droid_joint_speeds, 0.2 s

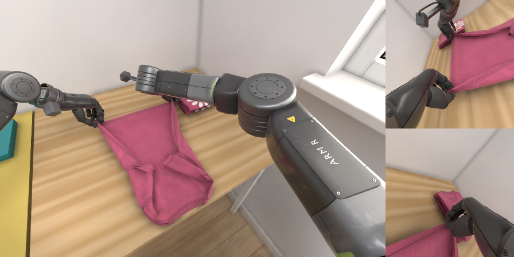R joints 102 0 -104 53 -130 77 -88, 722 -36 57, 18 -10 -98, 85 -48 21, 0, tips 15 46 122, 22 57 126, 4 55 124, -13 50 122, -27 52 109. L joints 75 43 -52 81 80 -71 -19, 621 229 57, 0 0 -100, -68 73 0, 0, tips 18 -45 122, 22 -59 126, 5 -57 125, -12 -52 121, -27 -53 110. Torso joints 178. Base. Camera 165 -14 479, 67 -15 -73, -18 -98 3

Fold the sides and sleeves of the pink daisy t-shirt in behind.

[0.02, 0.01, 0.00, 0.05, -0.01, -0.10, -0.09, 1.00, 0.000, 0.000, 0.000, 0.000, 0.000, 0.000, 0.000, 0.000, 0.000, 0.000, 0.000, 0.000, 0.000, 0.000, 0.000, 0.05, -0.07, -0.01, -0.08, -0.02, -0.02, -0.01, 1.00, 0.000, 0.000, 0.000, 0.000, 0.000, 0.000, 0.000, 0.000, 0.000, 0.000, 0.000, 0.000, 0.000, 0.000, 0.000, 0.000, 0.000, 0.000, 0.00]
